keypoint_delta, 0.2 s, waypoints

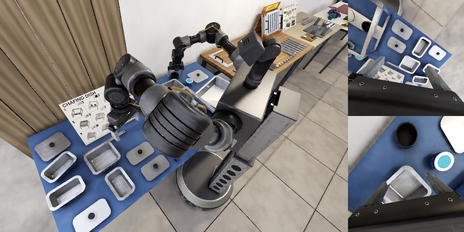R 69 853 1123, -2 99 11, 99 0 17, 102. L -149 555 372, 0 100 0, -52 0 -86, 110. Base. Camera 987, 5 78 62, 100 -7 0

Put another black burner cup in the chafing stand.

R498548612509501529504501426 L500500500 B500500500
